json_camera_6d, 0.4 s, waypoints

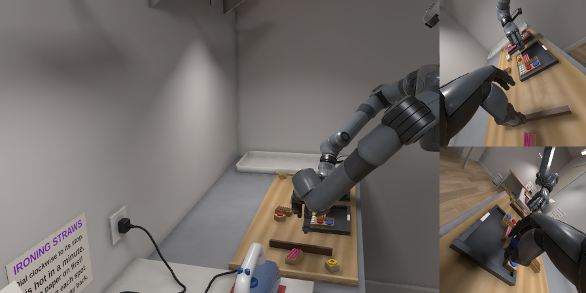R 413 197 1657, -17 98 8, -27 4 -96, 27, tips 16 26 123, 26 70 124, 6 69 124, -14 43 56. L 275 241 1377, 2 92 39, -7 39 -92, 71, tips 17 -3 123, 28 -91 125, 6 -90 125, -13 -40 66. Base. Camera 709, -3 -97 -26
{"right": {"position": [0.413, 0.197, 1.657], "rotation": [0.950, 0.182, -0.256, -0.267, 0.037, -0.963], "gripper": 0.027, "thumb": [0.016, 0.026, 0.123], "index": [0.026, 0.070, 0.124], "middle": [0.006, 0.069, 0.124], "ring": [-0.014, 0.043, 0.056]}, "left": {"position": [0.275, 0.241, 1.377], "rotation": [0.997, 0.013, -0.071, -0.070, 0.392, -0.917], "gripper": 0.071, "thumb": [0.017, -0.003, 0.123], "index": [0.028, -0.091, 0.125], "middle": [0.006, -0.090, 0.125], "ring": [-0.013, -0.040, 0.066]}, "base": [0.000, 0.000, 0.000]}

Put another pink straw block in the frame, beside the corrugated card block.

{"right": {"position": [0.413, 0.198, 1.658], "rotation": [0.950, 0.179, -0.257, -0.267, 0.039, -0.963], "gripper": 0.013, "thumb": [0.017, 0.036, 0.121], "index": [0.026, 0.066, 0.123], "middle": [0.006, 0.065, 0.123], "ring": [-0.014, 0.043, 0.056]}, "left": {"position": [0.233, 0.285, 1.305], "rotation": [0.843, 0.125, -0.524, -0.538, 0.230, -0.811], "gripper": 0.071, "thumb": [0.017, -0.004, 0.123], "index": [0.027, -0.091, 0.124], "middle": [0.006, -0.090, 0.125], "ring": [-0.013, -0.040, 0.066]}, "base": [0.000, 0.000, 0.000]}
